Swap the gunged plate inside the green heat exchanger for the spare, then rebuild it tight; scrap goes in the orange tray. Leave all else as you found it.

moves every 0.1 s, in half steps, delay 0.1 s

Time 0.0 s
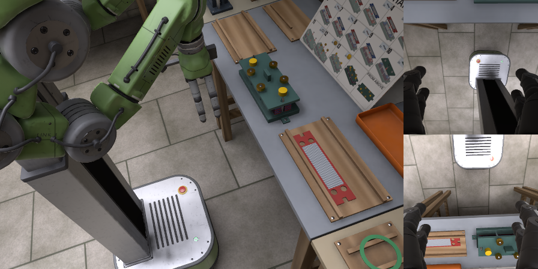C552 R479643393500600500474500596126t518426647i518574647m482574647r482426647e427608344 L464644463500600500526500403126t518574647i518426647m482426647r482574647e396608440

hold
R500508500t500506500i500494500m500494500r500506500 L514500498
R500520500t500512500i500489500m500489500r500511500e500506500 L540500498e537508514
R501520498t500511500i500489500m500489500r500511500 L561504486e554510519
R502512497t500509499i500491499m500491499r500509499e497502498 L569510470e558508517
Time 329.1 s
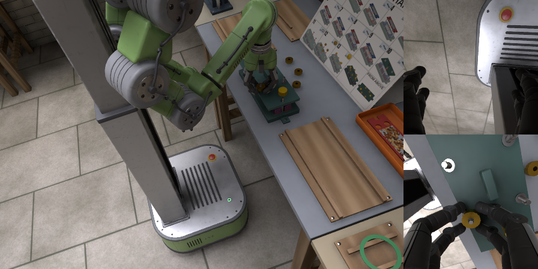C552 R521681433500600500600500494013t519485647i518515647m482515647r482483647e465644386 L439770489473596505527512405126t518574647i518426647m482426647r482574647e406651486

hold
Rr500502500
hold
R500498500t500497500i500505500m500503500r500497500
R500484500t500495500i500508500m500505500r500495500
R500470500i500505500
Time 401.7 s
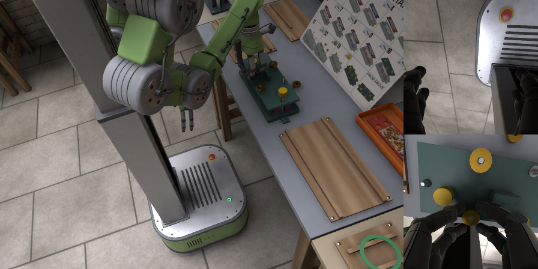C552 R515680452500600500554500416012t518486646i518514647m482515646r482486647e471632391 L439770489473596505527512405126t518574647i518426647m482426647r482574647e405652486

R503508500500388500500i500501500r500505500e498492499
R500504500500428500500t500505500i500501500m500495500r500505500e498496499
R500502500500480500500t500505500m500495500r500505500
R500500500500544500500t500505500m500495500r500505500
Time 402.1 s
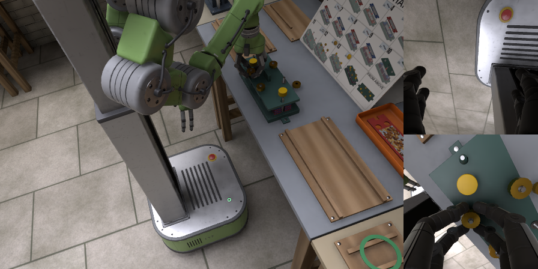C552 R515681453500600500597500474004t518492647i518512646m482509647r482491647e471631391 L439770489473596505527512405126t518574647i518426647m482426647r482574647e405652486

R501500498500592500500t500505498i500492498m500492497r500508497
R501500498500614500500t500518490i500473487m500474485r500526485
R501500498501618498500t500530480i500459472m500459469r500540469
R500498500501618498500t500534474i500456463m500453459r500546459
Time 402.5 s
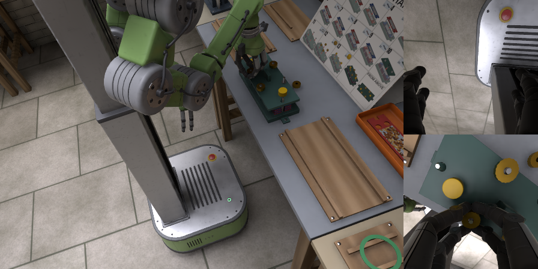C552 R515681452500600500562500421000t519496645i518504644m482504645r482498645e471635391 L439770490473596505527512405126t518574647i518426647m482426647r482574647e405652486

R500498500500618500500i500460465m500456461r500542461
R500498500502620501500i500460466r500542462
R500498500500620500500
R500498500500620500500e502510504
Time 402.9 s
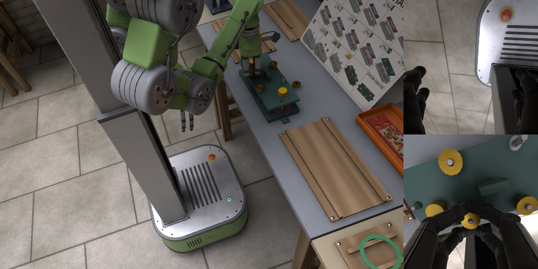C552 R515681452500600500492500400000t520497645i518503643m482505645r482499644e472639392 L439770489473596505527512405126t518574647i518426647m482426647r482574647e405652486

R500498500500620500500m500455460
R500498500500618500500e500500500
R500498500500618500500e500496500
R500498500500618500500e500494500
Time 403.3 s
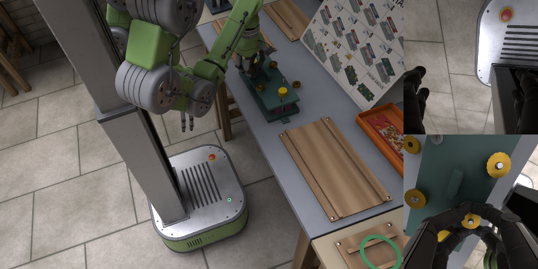C552 R515681452500600500419500441000t520497645i518502643m482505646r482499644e472641393 L439770489473596505527512405126t518574647i518426647m482426647r482574647e405652486

R500498500500620500500r500541463e500498500
R500498500500618500500
R500498500500618500500m500454459e502504501
R501498498500620500500t498533475e500496500
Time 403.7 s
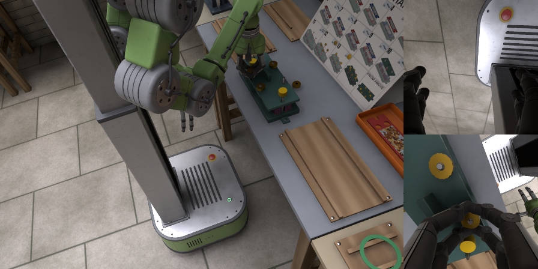C552 R515681453500600501406500533000t520496645i518503643m482505646r482499644e472642392 L439770489473596505527512405126t518574647i518426647m482426647r482574647e406651486

R498498499500618500500e500496500
R498498499500620500500e500498500
R498498499500620500500e502502501
R500498497500620500500e502500501
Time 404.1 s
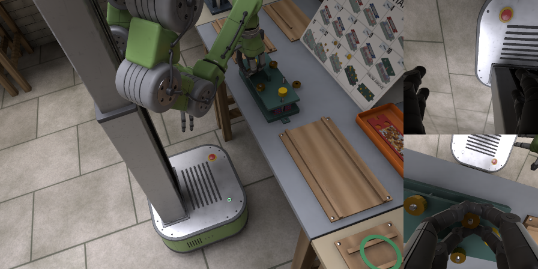C552 R515681453500600500464500593000t520495646i518503643m482505646r482500644e472641392 L439770490473596505527512405126t518574647i518426647m482426647r482574647e406651486

R498498499500618500500e500498500
R498500499502618501500e500496500
R498498499502620501500e500500500
R498500499500620500500e500504500
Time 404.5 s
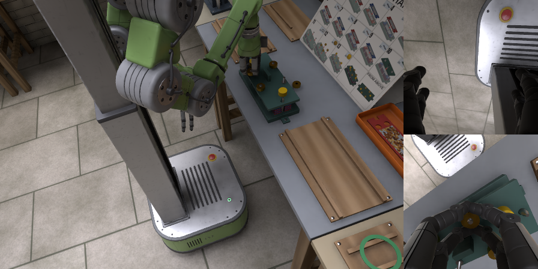C552 R515681453500600500537500593000t520495646i518503643m482506646r482499644e472641393 L439770490473596505527512405126t518574647i518426647m482426647r482574647e406651486

R498500499500610500500i500461467m500454459r500540464
R498500499502570501500t498525483i500470479m500464473r500530477
R500500500500528500500t499506495i500493495m500487491r500507494
Rt499492500i500511503m500506499r500488502
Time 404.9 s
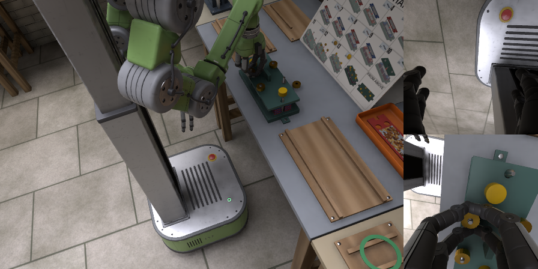C552 R516681452500600500589500545000t520496646i518502643m482506646r482500644e473643393 L439770489473596505527512405126t518574647i518426647m482426647r482574647e406651486

Rt499491501i500513504m500508500r500486503
Rt499491502i500513505m500510502r500486504
Ri500510503m500507502r500489503
Ri500503501m500503501r500496501
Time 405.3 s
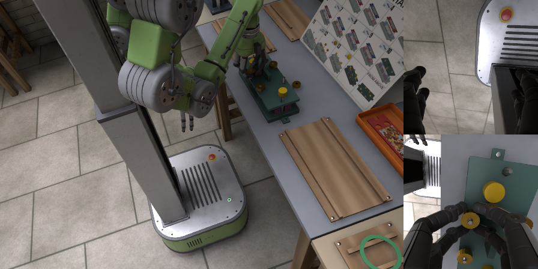C552 R515681452500600500590500543011t519486646i518513646m482513646r482487646e473643393 L439770489473596505527512405126t518574647i518426647m482426647r482574647e406651486

Rr500499500
Ri500501500
Rr500501500
hold
Rm500499500
R498498499t500497500i500504501m500503500r500497500
R498486499t500495500i500507501m500506500r500494500
R500470500i500506500
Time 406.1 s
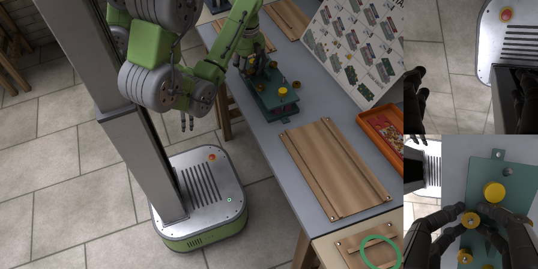C552 R515681452500600500590500543015t519485647i518516647m482515647r482485647e473643393 L439770489473596505527512405126t518574647i518426647m482426647r482574647e406651486

R503454500502498501500i500502500m500503500r500497500e503462502 Le500502500
R508450499500492500500e503450502 Le498502499
R526466495500472500500i500499500e507456508
R548486494500448500500e513470515 Le504496501
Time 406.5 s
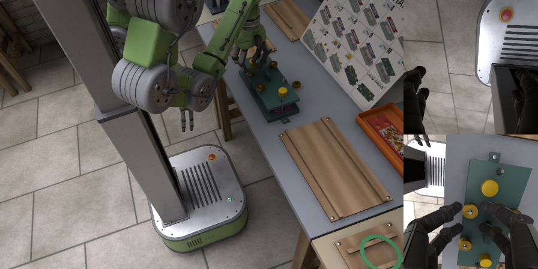C552 R517672452500600500588500547024t519480647i518520647m482520647r482480647e474634394 L439770489473596505527512405126t518574647i518426647m482426647r482574647e406651486

R573496491500424500500e523474523 Le502500501
R591500490500404500500e535482530
R600500489500394500500e546484533 Le498502499
R600500489501394498500e551486532
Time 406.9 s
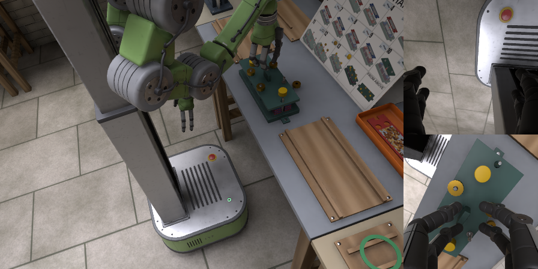C552 R530671451499600500555500583024t519480647i518520647m482520647r482480647e478630398 L439770489473596505527512405126t518574647i518426647m482426647r482574647e406651486

R593502488500400497500
R581508490500412497500
R553528493500438497500
R531550496501466498500
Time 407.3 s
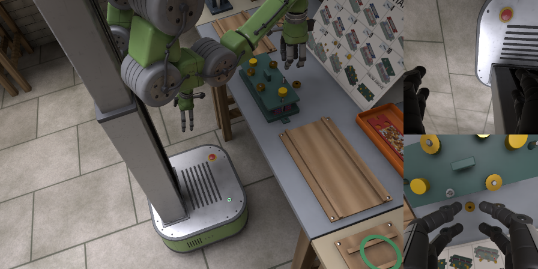C552 R549672449499600500488500599024t519480647i518520647m482520647r482480647e489626404 L439770490473596505527512405126t518574647i518426647m482426647r482574647e406651486

R511566499501486498500
R503572500e495544496
R497560500e492540497 Le492506501
R497538500
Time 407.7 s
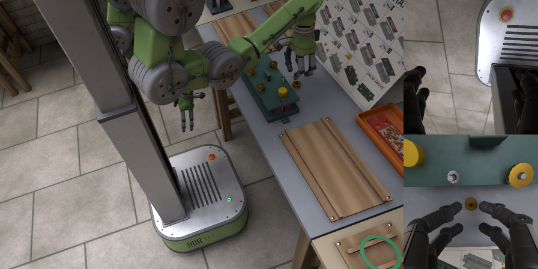C552 R553687448499600500472500596024t519480647i518520647m482520647r482480647e491634405 L439770489473596505527512405126t518574647i518426647m482426647r482574647e405652486

R498514499501500498500
hold
R498500499
hold
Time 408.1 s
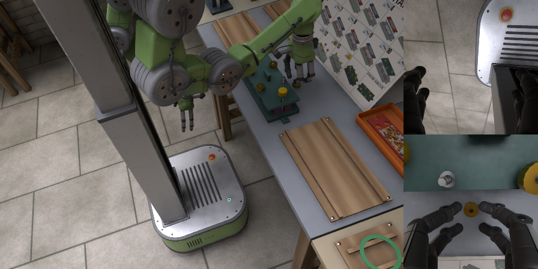C552 R553690448500600500472500596024t519480647i518520647m482520647r482480647e490635404 L439770490473596505527512405126t518574647i518426647m482426647r482574647e405652486

hold
R500506500
R500516500
R500528500
R498534499
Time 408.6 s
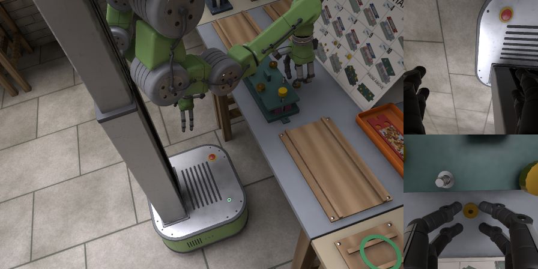C552 R553691448500600500472500596024t519480647i518520647m482520647r482480647e490636404 L439770489473596505527512405126t518574647i518426647m482426647r482574647e405652486

R498530499
R498520499
hold
hold
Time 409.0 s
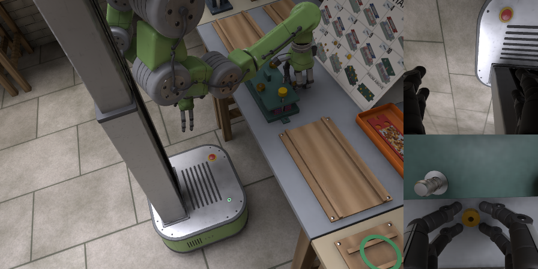C552 R553697448500600501472499596024t519480647i518520647m482520647r482480647e490638404 L439770489473596505527512405126t518574647i518426647m482426647r482574647e405652486

R498502499
Rt500505500i500495500m500495500r500505500
hold
Rt500505500i500495500m500495500r500505500
Rt500505500i500495500m500495500r500505500
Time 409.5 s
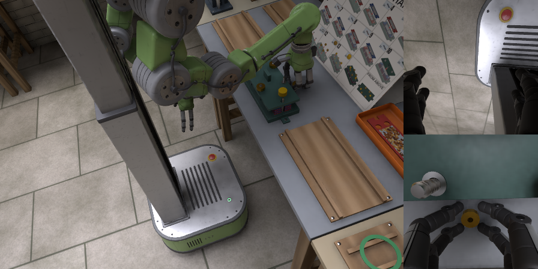C552 R553697448500600501472499596017t519484647i518517647m482517647r482483647e490638404 L439770489473596505527512405126t518574647i518426647m482426647r482574647e405652486

Rt500505500i500495500m500495500r500505500
Rt500505500i500495500m500495500r500505500
Rt500505500i500495500m500495500r500505500
Rt500505500i500495500m500495500r500505500
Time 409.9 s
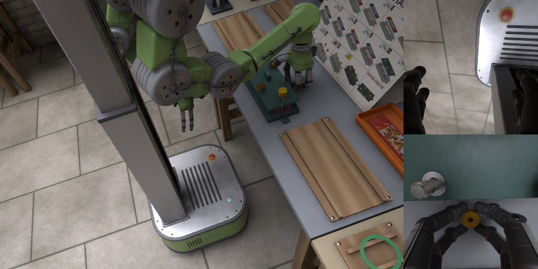C552 R553697448500600501472499596005t519490647i518512647m482511647r482489647e490638404 L439770489473596505527512405126t518574647i518426647m482426647r482574647e405652486

Rt500501500i500495500m500497500r500505500
Rt499503498i500495498m500495498r500505498
Rt499509495i500487493m500486493r500514493
Rt500515492i500479488m500478488r500522488
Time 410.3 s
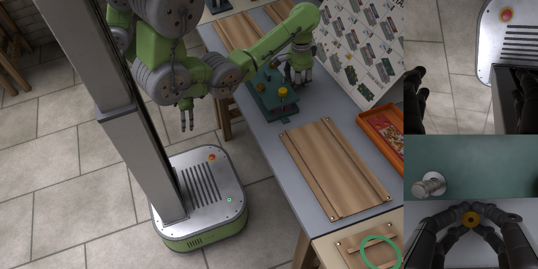C552 R553697448500600501472499596001t519492647i518509647m482510647r482491647e490638404 L439770489473596505527512405126t518574647i518426647m482426647r482574647e405652486

Rt500516492i500478488m500476487r500523487
Rm500479488
hold
Rm500482490
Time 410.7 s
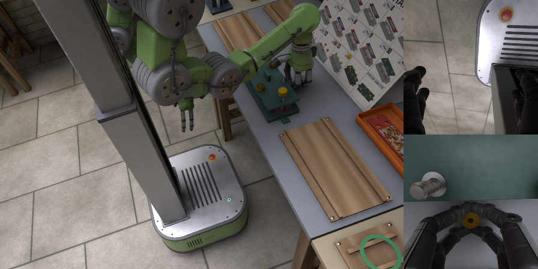C552 R553698448500600500472500596000t519495645i518506645m482503644r482497644e490639404 L439770489473596505527512405126t518574647i518426647m482426647r482574647e405652486

Rr500518490
R500492500
R500480500
R498460499
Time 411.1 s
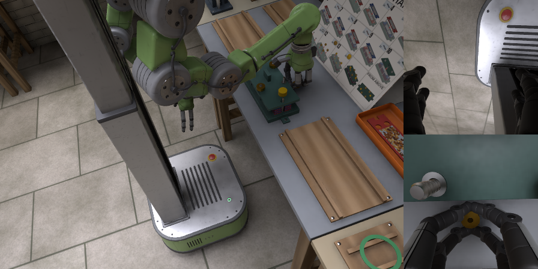C552 R553697448500600500472500596000t519496645i518506645m482503644r482497644e490638404 L439770489473596505527512405126t518574647i518426647m482426647r482574647e405652486

R498436499t499512494i500482491m500485492r500515492
R498420499t499510495i500484492m500487493r500513493
R498414499t499512494i500482491m500485492r500515492
R491422493499502502500t499514493i500479489m500482490r500517490
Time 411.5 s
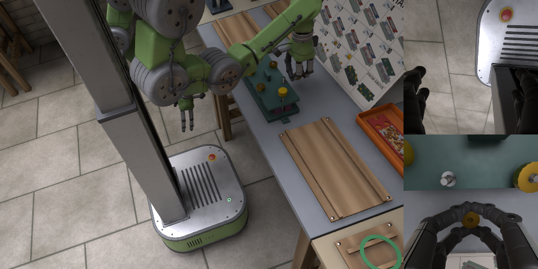C552 R553686448500600501472499596000t519495645i518506645m482503645r482497644e490634404 L439770489473596505527512405126t518574647i518426647m482426647r482574647e405652486

R476436482499508502500t499515492i500478488m500481489r500518489
R459460471499512502500r500518490
R447482461500516500500
R447502461500516500500
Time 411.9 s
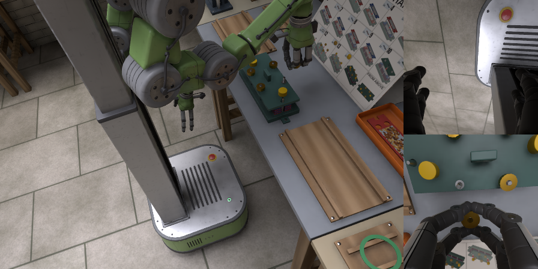C552 R547672444500600501478499597000t519496645i518506645m482503644r482497644e484629400 L439770490473596505527512405126t518574647i518426647m482426647r482574647e405652486

R459514471499512502500
R478518483499508502500r500519489
R492512494
R498504499499500502500
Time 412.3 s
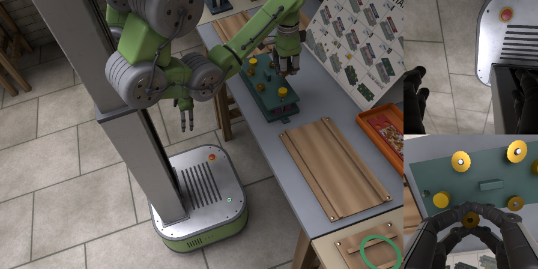C552 R540674439501600501485499599000t519496645i518506645m482503644r482496645e479631397 L439770489473596505527512405126t518574647i518426647m482426647r482574647e405652486

hold
hold
R498506499
R498512499
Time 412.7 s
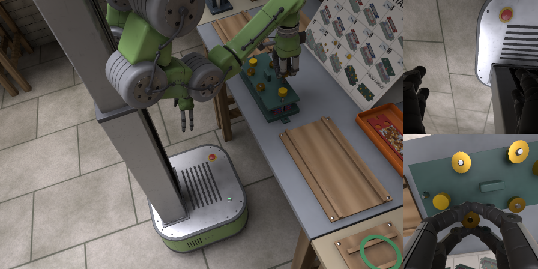C552 R540675439500600500485500599000t519496645i518506645m482503644r482497644e479631396 L439770489473596505527512405126t518574647i518426647m482426647r482574647e405652486

R500516500
R500518500
R500520500t499513493i500480490m500484491r500516491
R500514500500508500500t499514493i500479489m500482490r500518490
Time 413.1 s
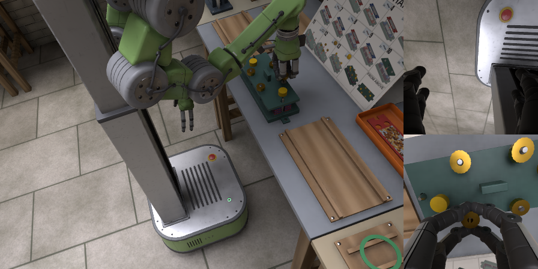C552 R540678439500600500485500599000t519496645i518506645m482503644r482497644e478633396 L439770489473596505527512405126t518574647i518426647m482426647r482574647e405652486

R498508499500546500500t499512494i500481491m500485492r500515492
R498502499498588499500t499514493i500479489m500483490r500518490
R498500499500610500500t499515492i500478488m500480488r500518489
R498500499501614498500
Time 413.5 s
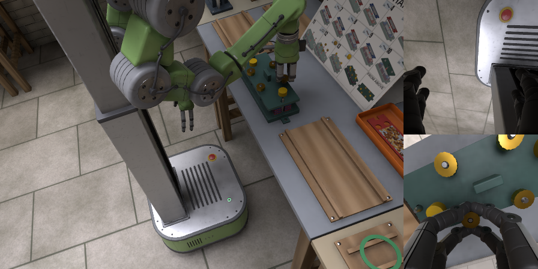C552 R540680439500600500517500599000t519495646i518506645m482504645r482498644e479636397 L439770489473596505527512405126t518574647i518426647m482426647r482574647e405652486

R498500499501614498500r500518490
R497500500500614500500e502510501
R497500500500614500500
R497502500500614500500
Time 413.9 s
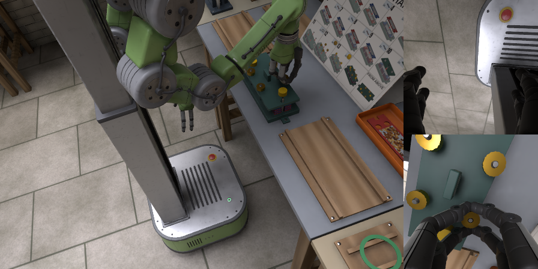C552 R540680439500600500589500546000t519496645i518506645m482504645r482498644e480640397 L439770489473596505527512405126t518574647i518426647m482426647r482574647e405652486

R497502500500614500500
R497500500500606500500
R499500502500568500500
hold
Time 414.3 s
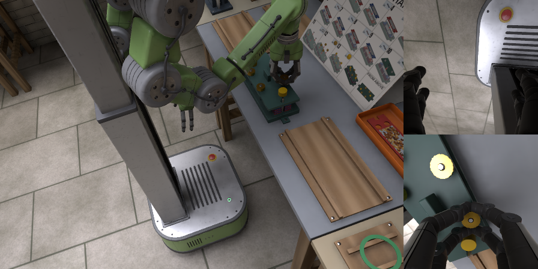C552 R540680439500600500597500477000t519496645i518506645m482505645r482498644e481644398 L439770489473596505527512405126t518574647i518426647m482426647r482574647e405652486

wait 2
Rt499513493i500480489m500482490r500515491
Rt499504497i500491495m500493496r500504497
Rt499494500i500504500m500505500r500492501
Rt499490501i500508501m500510502r500488503
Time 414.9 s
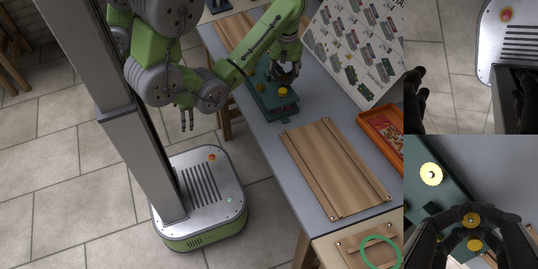C552 R540680439500600500594500466000t519495645i518506645m482504645r482498644e481644398 L439770489473596505527512405126t518574647i518426647m482426647r482574647e405652486

R499500502i500508501m500512502r500486503
Ri500508502m500510502r500488503
Ri500504501m500504501r500495501
Ri500501500m500500501r500499500
